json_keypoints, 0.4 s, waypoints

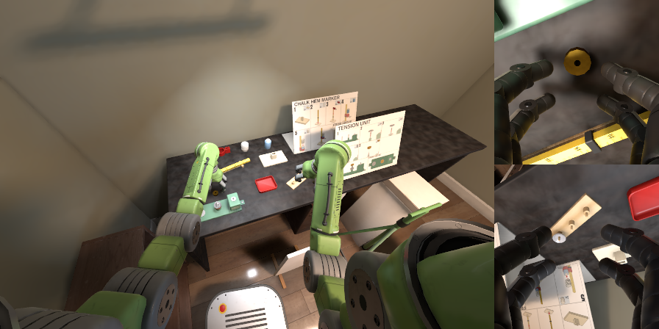R 502 -320 187, 38 -10 -92, 26 96 0, 44, tips 18 -30 147, 18 30 146, -18 30 146, -18 -30 146. L 603 77 34, 0 0 -100, 21 98 0, 43, tips 18 30 146, 18 -30 146, -18 -29 147, -18 30 146. Base. Head -8 50. Camera 110 -12 781, 64 -9 -77, -14 -99 0
{"right": {"points": [456.4, -308.3, 297.0, 493.5, -351.3, 186.5, 510.4, -289.5, 186.8], "thumb": [18.4, -30.0, 146.5], "index": [18.4, 30.1, 146.5], "middle": [-18.4, 30.0, 146.5], "ring": [-18.4, -30.0, 146.5]}, "left": {"points": [602.2, 76.9, 153.6, 609.2, 108.2, 33.7, 596.0, 46.2, 33.6], "thumb": [18.4, 29.9, 146.5], "index": [18.4, -29.5, 146.4], "middle": [-18.4, -29.4, 146.7], "ring": [-18.4, 29.5, 146.2]}, "base": [0.0, 0.0, 0.000], "head": [-0.140, 0.872]}

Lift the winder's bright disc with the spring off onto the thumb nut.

{"right": {"points": [455.8, -308.4, 296.5, 492.8, -350.8, 185.7, 510.5, -289.2, 186.6], "thumb": [18.4, -30.5, 146.5], "index": [18.4, 29.7, 147.0], "middle": [-18.4, 29.7, 147.0], "ring": [-18.4, -29.7, 147.0]}, "left": {"points": [575.5, 71.7, 217.0, 591.0, 99.5, 97.1, 559.7, 44.2, 97.0], "index": [18.4, -29.5, 146.3], "middle": [-18.4, -29.7, 146.8], "ring": [-18.4, 29.8, 146.2]}, "base": [0.4, 0.3, 0.000]}
